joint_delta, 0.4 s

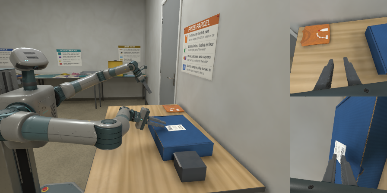R joints 89 18 -97 104 16 -80 4, 791 3 870, 94 6 -34, -34 -2 -94, 13. L joints 108 53 -87 87 -100 81 37, 765 411 990, 54 3 -84, 5 -100 0, 30. Torso joints 501. Base. Camera 557 -907 1302, 12 96 -26, 99 -13 1

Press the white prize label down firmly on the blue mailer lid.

R503500506501518499495500
